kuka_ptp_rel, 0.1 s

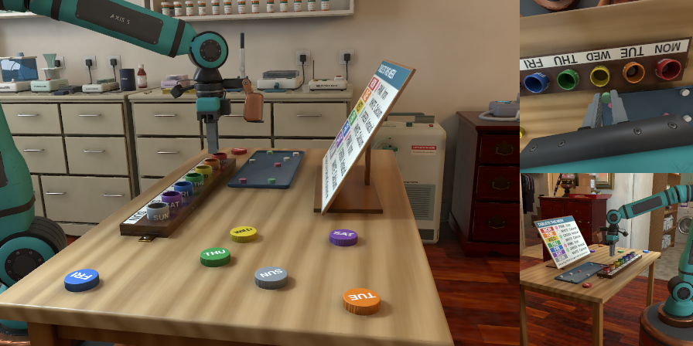R joints -8 -14 125 0 69 19, 487 63 852, 1 0 -100, 18 98 0, 17. Camera 489 -1068 1091, 9 96 -26, 99 -10 -3

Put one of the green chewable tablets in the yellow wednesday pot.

PTP_REL {A1 0.03, A2 -0.18, A3 0.65, A4 0.00, A5 -0.46, A6 -0.03}
GRIP(12.1)
